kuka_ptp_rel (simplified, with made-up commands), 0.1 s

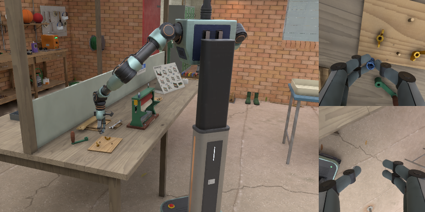R joints 40 4 71 -10 -102 56, 636 -319 320, 13 -22 -97, 47 -84 26, 42, tips 0 -30 145, 12 29 146, -12 28 146. L joints -21 49 68 58 -56 -43, 254 592 61, -1 1 -100, -91 41 1, 5, tips 0 12 145, 12 -10 146, -12 -11 146. Torso joints 942. Base. Camera -1497 851 800, 89 -33 -31, -34 -94 3

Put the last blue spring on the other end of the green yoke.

R: PTP_REL {A1 0.06, A2 0.01, A3 -0.14, A4 0.02, A5 0.07, A6 0.00}
R: GRIP(42.2)
L: PTP_REL {A1 -1.31, A2 1.85, A3 4.14, A4 0.61, A5 -0.94, A6 2.43}
L: GRIP(0.0)
